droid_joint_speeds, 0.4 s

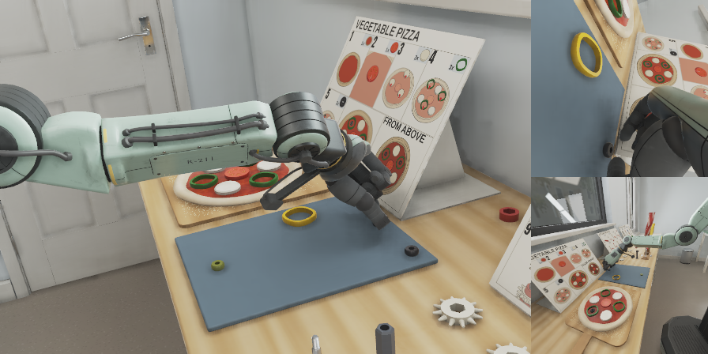R joints 30 24 63 39 -53 -105, 717 -263 886, 44 -39 -81, 67 75 0, 14, tips 22 32 129, 23 79 130, 8 52 89, -13 48 80. Torso joints 775. Base. Camera 103 -758 1299, 57 72 -39, 75 -66 -12

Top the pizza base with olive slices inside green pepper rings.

[0.00, 0.02, -0.10, 0.04, 0.06, -0.07, 0.94, 0.000, 0.007, 0.000, 0.003, -0.017, 0.000, 0.000, 0.000, 0.000, 0.000, 0.000, 0.000, 0.000, 0.000, 0.000, 0.000]
